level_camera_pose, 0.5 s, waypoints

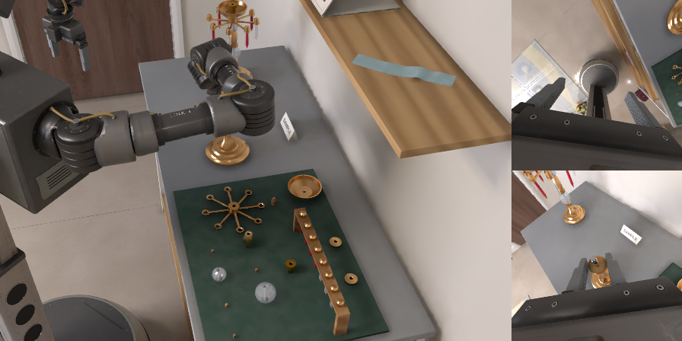R -74 1055 1515, 22 70 68, 95 0 -31, 33. L -502 948 1486, 0 100 0, 82 0 -57, 110. Base. Camera 1312, 1 68 74, 100 -1 0
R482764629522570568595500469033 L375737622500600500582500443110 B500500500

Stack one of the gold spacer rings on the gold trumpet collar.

R481790629522570568595500469000
